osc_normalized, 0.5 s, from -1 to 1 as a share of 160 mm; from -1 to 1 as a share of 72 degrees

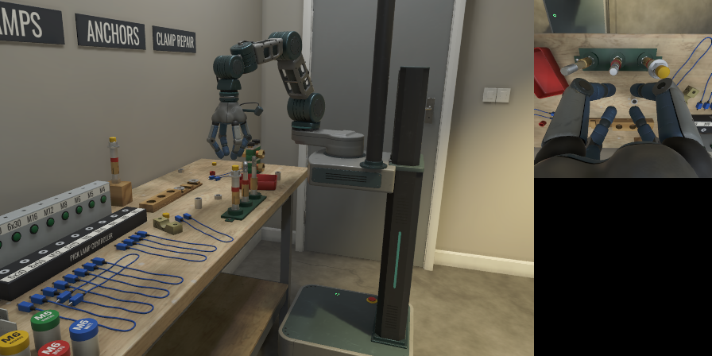R 368 366 183, 0 -1 -100, 69 72 -1, 40, tips 0 -30 158, 30 0 157, 0 29 157, -29 0 157. Base. Camera -161 1585 452, 30 -92 -26, -95 -32 1

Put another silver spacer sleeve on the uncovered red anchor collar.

[0.425, 0.191, -0.479, 0.000, 0.000, 0.000, 0.50, 0.000, 0.000, 0.000, 0.000, 0.000, 0.000, 0.000, 0.000, 0.000, 0.000, 0.000, 0.000, 0.000, 0.000, 0.000]
